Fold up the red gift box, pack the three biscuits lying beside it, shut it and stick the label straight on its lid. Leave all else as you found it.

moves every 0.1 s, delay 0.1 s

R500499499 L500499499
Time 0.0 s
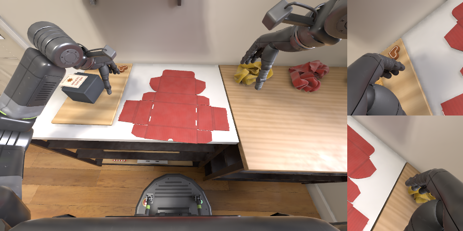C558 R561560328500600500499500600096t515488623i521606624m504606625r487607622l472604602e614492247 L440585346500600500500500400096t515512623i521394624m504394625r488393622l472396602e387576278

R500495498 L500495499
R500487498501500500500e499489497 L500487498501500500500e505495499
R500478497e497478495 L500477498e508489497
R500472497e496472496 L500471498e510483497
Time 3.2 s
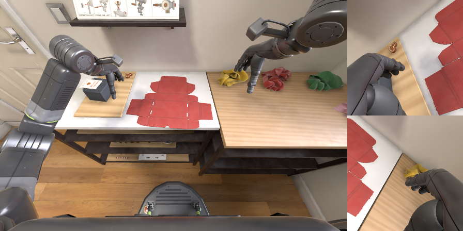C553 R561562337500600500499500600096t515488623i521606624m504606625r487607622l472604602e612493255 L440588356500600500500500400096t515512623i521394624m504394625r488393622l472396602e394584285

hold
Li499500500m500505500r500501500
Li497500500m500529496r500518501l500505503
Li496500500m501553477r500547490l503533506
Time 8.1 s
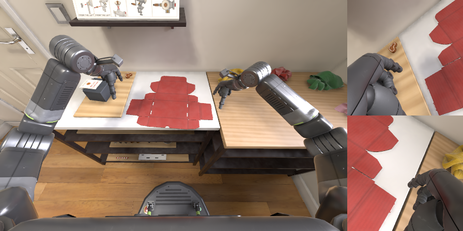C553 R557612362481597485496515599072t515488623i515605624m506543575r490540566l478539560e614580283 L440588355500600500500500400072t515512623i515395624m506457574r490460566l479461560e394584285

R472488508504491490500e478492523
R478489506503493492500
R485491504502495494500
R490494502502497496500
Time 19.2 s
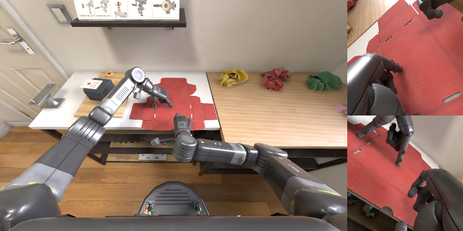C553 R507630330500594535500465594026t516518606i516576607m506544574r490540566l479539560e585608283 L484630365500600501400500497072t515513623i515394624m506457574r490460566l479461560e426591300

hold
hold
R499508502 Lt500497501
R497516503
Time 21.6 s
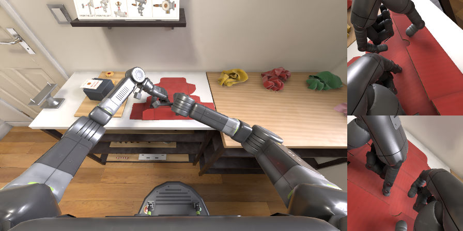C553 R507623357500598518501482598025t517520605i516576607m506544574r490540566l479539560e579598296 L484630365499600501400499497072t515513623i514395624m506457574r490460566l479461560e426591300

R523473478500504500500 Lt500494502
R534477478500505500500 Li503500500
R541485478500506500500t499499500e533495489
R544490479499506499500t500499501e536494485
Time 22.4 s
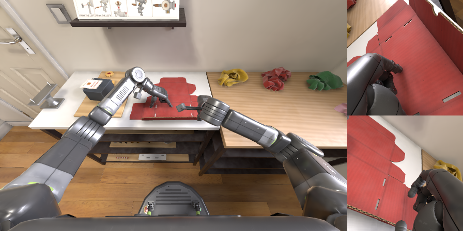C553 R537615340502598518514482597026t517519607i516576607m506544574r490540566l479539560e604596282 L484630365499600501400499497072t516512623i515395624m506457574r490460566l479461560e426591300

R520519498500501499500
R507508500
R500501501 Lt499493502
hold
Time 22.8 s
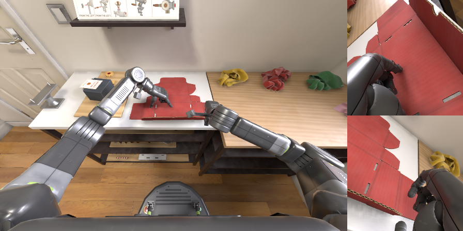C553 R542620340503598518514482597027t517518606i516576607m506544574r490540566l479539560e608596277 L484630365499600501400499497072t516512623i515395624m506457574r490460566l479461560e426591300

hold
Li503499500
Li503499499
R499500501 Lt498493502i503498499
hold
Li503498499
Li503498499
hold
Li503497499
R500506502
R501517505500499500500
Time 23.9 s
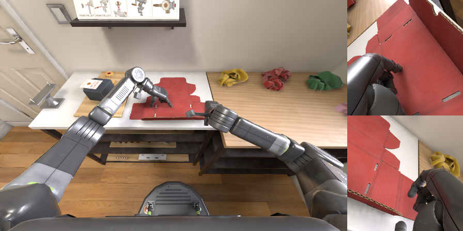C553 R542620340503598518514482597027t517518606i516576607m506544574r490540566l479539560e608596278 L484630365499600501400499496072t515512623i515394623m506457574r490460566l479461560e426591300

R502524507500498500500 Li503497498
R502524509
R500519512e499502500
R498512516 Lt498494501i503496498
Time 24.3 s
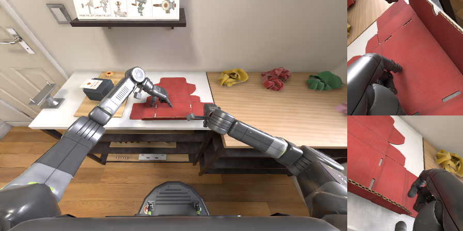C553 R542628342503598518513482598027t517518606i516576607m506544574r490540566l479539560e608598275 L484630365499600501400499496072t515512623i515393623m506457574r490460566l479461560e426591300

R497505520499497500500
R497500521497491501500
R496496521497486501500
R493495519497483500500 Lt499495502
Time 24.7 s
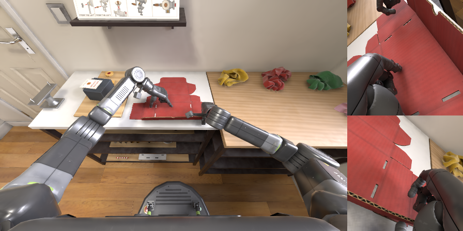C553 R541631349502599516507484598027t517518606i516576607m506544574r490540566l479539560e607597278 L484630365499600501400499496072t515512623i515393623m506457574r490460566l479461560e426591300

R489494518497481500500
R487494516496481500500
R484494514496481500500t499501500
R481493511496481499500
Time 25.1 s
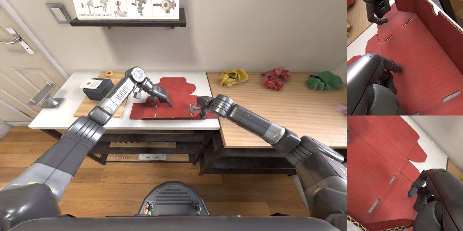C553 R536629356498599510478490597027t517518607i516576607m506544574r490540566l479539560e607591283 L484630365499600501400499496072t515512623i515393623m506457574r490460566l479461560e426591300

R482493508497482499500 Lt498495501
R485495504498486500500
R488497502498488500500 L500514497i502496498
R488497501498489499500e496492508
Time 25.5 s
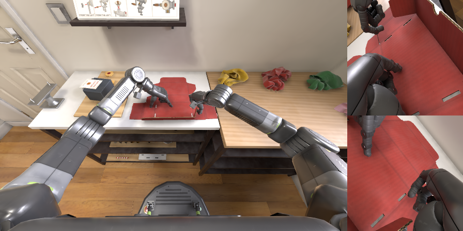C553 R530627359497600506456494590026t515518607i516576607m506544574r490540566l479539560e604588288 L484630365499600501400499496072t515512623i515393623m506457574r490460566l479461560e426591300

R486495499499488499500t501501499
R481494496499484500500 Li503495498
R478495493499482500500
R478496491499481500500t501500500
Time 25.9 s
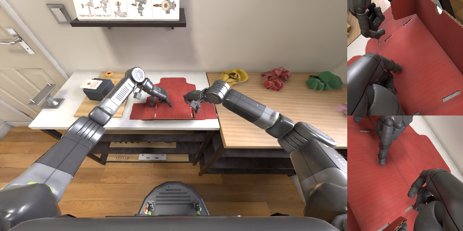C553 R524625358497600504441495581026t516519606i516576607m506544574r490540566l479539560e603586291 L484630365499600501400499496072t515512623i515393623m506457574r490460566l479461560e426591300

R478498488500481500500
R480501486500481500500
R482503485500481500500
R484505484499480500500 Lt499495501
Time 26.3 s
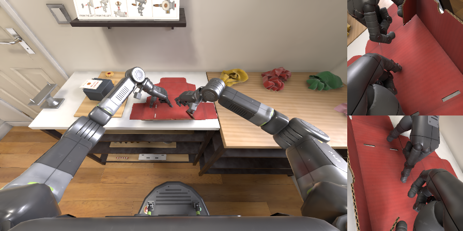C553 R515624353497600503422496562026t516519606i516576607m506544574r490540566l479539560e600585293 L484630365499600501400499496072t515512623i515392623m506457574r490460566l479461560e426591300

R487506483499480500500t501499500
R490508483500481500500
R494507487500485500500 Lt499495501
R497504493
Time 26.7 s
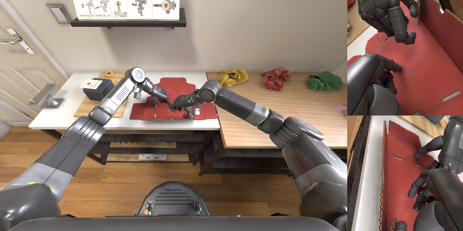C553 R509627345497600502406496535026t516518606i516576607m506544574r490540566l479539560e597586295 L484630365499600501400499496072t515512623i515392623m506457574r490460566l479461560e426591300

R502492505500497500500t501500500
R508477518500498500500 Lt499496501
R517466527500497501500t501500500
R527466527500497501500t499500500
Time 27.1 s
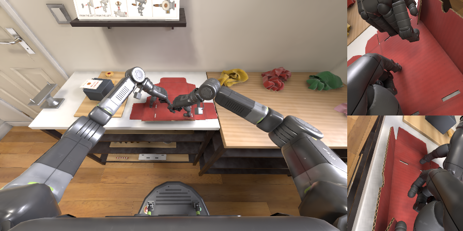C553 R510624348497600502405496530027t517518606i516576607m506544574r490540566l479539560e597584296 L484630365499600501400499496072t515512623i515392623m506457574r490460566l479461560e426591300

R535475527500498501500
R540485530500499501500e509486501
R541496532500500501500
R540505534500500502500
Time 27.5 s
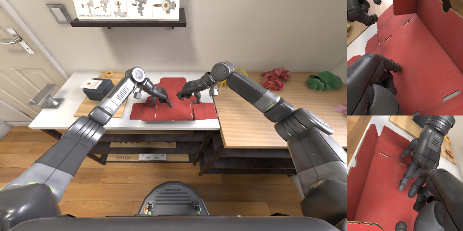C553 R525613361495600502404495527027t516518606i516576607m506544574r490540566l479539560e600576298 L484630365499600501400499497072t515512623i515392623m506457574r490460566l479461560e426591300

R533514535
R525524536501501501500
R515531535501502501500
R508538534501503501500 Li502496498
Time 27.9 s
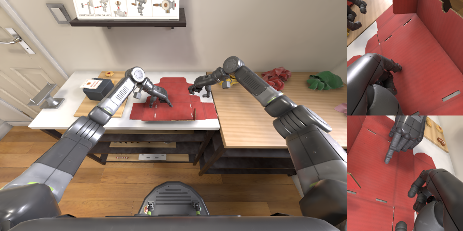C553 R537618373493600502404492527027t516518606i516576607m506544574r490540566l479539560e596577300 L484630365499600501400499497072t515512623i515392623m506457574r490460566l479461560e426591300

R503532527
R501517514501501500500
R500504504
hold
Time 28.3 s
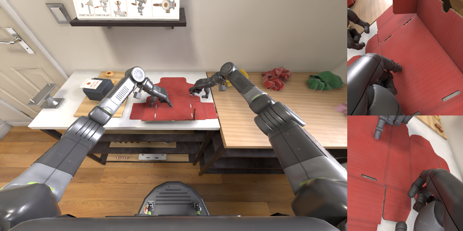C553 R539630383491600502405491529027t516518606i516576607m506544574r490540566l479539560e584579304 L484630365499600501400499497072t515512623i515393623m506457574r490460566l479461560e426591300

hold
Lt498495501
hold
hold
R501500499
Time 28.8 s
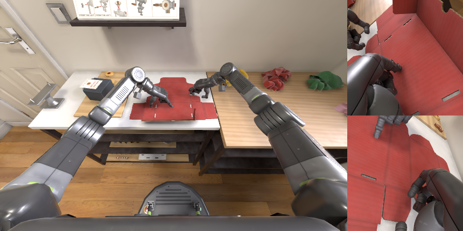C553 R539630384491600503405491529027t516518606i516576607m506544574r490540566l479539560e585579304 L484630365499600501400499497072t515512623i515392623m506457574r490460566l479461560e426591300

hold
hold
Lt498496500
hold
hold
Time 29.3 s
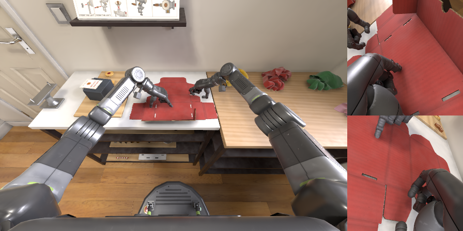C553 R539630383491600503405491529027t516518606i516576607m506544574r490540566l479539560e585579304 L484630365499600501400499497072t515512623i515392623m506457574r490460566l479461560e426591300

Lt497496501
Lt498496501
hold
Lt498495501
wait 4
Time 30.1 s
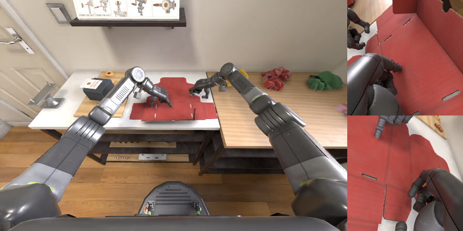C553 R539630383491600503405491529027t516518606i516576607m506544574r490540566l479539560e585579304 L484630365498600501400499496073t515512622i515392623m506457574r490460566l479461560e426591300

Li503497499
hold
hold
hold
Li502497499
Li502498499
hold
hold
Li502498499
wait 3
R499506501
R497511500
R495511500
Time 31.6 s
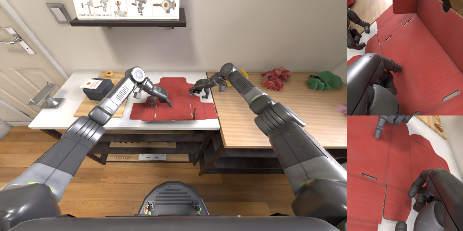C553 R539631383491600503405491529027t516518606i516576607m506544574r490540566l479539560e585579304 L484630365499600501400499497073t515512622i515393623m506457574r490460566l479461560e426591300

R495505500
R494501500
R494500500t501500500
R494497500t501501500
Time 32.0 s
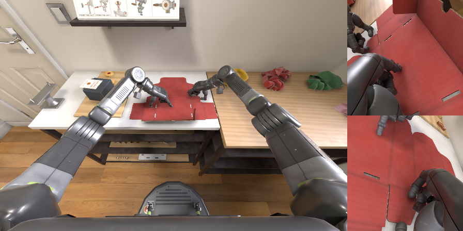C553 R537633383492600503405491530028t516517607i516576607m506544574r490540566l479539560e583580304 L484630365499600501400499497073t515512622i515393623m506457574r490460566l479461560e426591300

R495494500
R494489500
R493485500t502503499
R489481500 Li502497498
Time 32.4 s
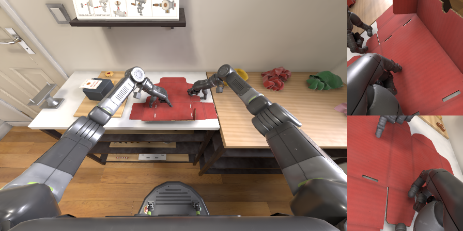C553 R536631383492600503405491529028t515516608i516576607m506544574r490540566l479539560e583580304 L484630365499600501400499497073t515513622i515393623m506457574r490460566l479461560e426591300

R486481500t502504498
R483482500t502505498e499491503
R483486499t502505498 Li502496498
R497491500 Lt498495501
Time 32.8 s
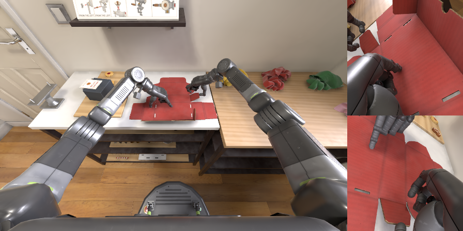C553 R532623384492600503405491529027t517518606i516576607m506544574r490540566l479539560e583576306 L484630365499600501400499497073t515513622i515393623m506457574r490460566l479461560e425591300

R513498500t501503499
R522512501t500501500
R518525500t499498501
R508530500
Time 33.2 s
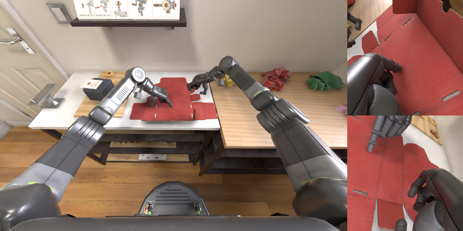C553 R536623383491600503405491529024t517521605i516576607m506544574r490540566l479539560e586576305 L484630365498600501400498497072t515512622i515392623m506457574r490460566l479461560e426591300

R498523500t499498501 Li503497498
R489513500
R483504500
R483494500
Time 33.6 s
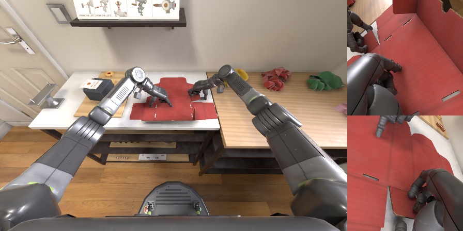C553 R537633383491600503405491529026t516519607i516576607m506544574r490540566l479539560e583580304 L484630365499600501400499497072t515512622i515392623m506457574r490460566l479461560e426591300

R485487500
R486482501
R483481500
R480484500
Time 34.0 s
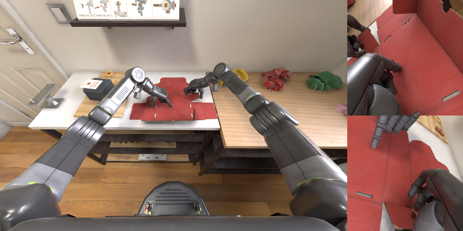C553 R530629383491600503405491529026t516518607i516576607m506544574r490540566l479539560e581579305 L484630365499600501400499496073t515512622i515392623m506457574r490460566l479461560e426591300

R476488500e493493505
R474494500e489495505
R473499500t500500499e486498504
R474507499
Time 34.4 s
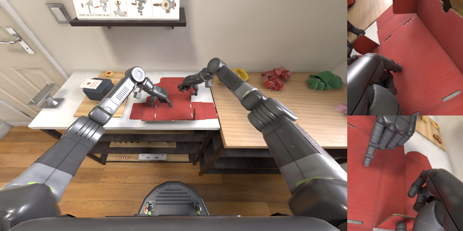C553 R521623383491600503405491529027t516518607i516576607m506544574r490540566l479539560e578577307 L484630365499600501400499496072t515512622i515392623m506457574r490460566l479461560e426591300

R477513499
R482517500
R488517500t501500500
R494512500
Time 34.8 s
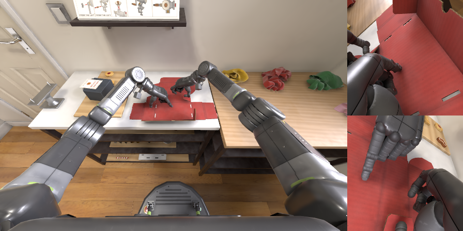C553 R511628383491600503405491529027t516518606i516576607m506544574r490540566l479539560e571578308 L484630365499600501400499496072t515512622i515392623m506457574r490460566l479461560e426591300

R499503501
R510481501 Li502497498
R520462500t501501500
R532457498t500501500
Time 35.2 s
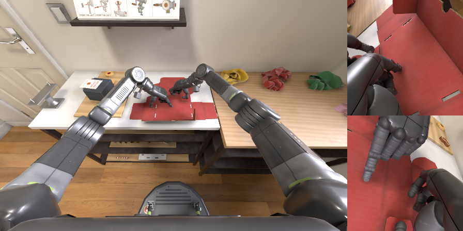C553 R512626383491600503405491529027t517518606i516576607m506544574r490540566l479539560e574577308 L484630365499600501400499496072t515512622i515392623m506457574r490460566l479461560e426591300

R541464495t499500500
R549476491e541492489
R551490486e542497484
R551502481499499500500e542504479
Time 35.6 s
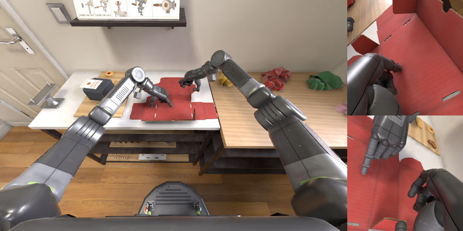C553 R526614381491600503405491529026t516518606i516576607m506544574r490540566l479539560e585574306 L484630365499600501400499497072t515512622i515392623m506457574r490460566l479461560e426591300

R549510477499498500500e539508476
R543520474499495500500
R537528471500493500500
R532534469500491500500
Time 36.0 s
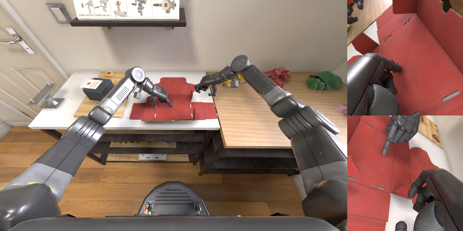C553 R546617372491600503404491527026t516518606i516576607m506544574r490540566l479539560e601577296 L484630365499600501400499497072t515512622i515392623m506457574r490460566l479461560e426591300

R528532471499492500500
R517520482499495500500
R507508493
hold
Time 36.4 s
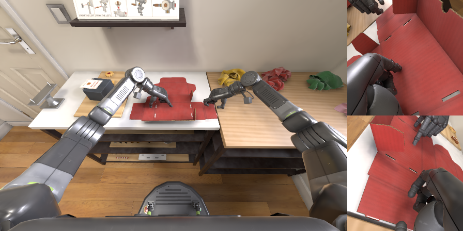C553 R557629361491600502402491517026t516518606i516576607m506544574r490540566l479539560e609582287 L484630365499600501400499497072t515512622i515392623m506457574r490460566l479461560e426591300

R499500501
Lt499496500
hold
hold
